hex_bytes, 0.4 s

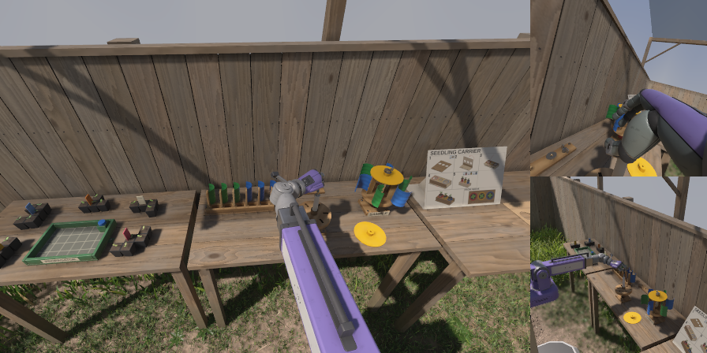R 192 601 713, 29 74 61, 79 -55 28, 32, tips 15 22 122, 24 71 123, 6 67 123, -9 31 78, -18 32 70. Base. Camera 875, 0 63 78, 100 0 0

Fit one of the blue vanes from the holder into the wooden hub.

96F773856905784477C888018417E88007CA7F48007E87F3800800800800800800800800800
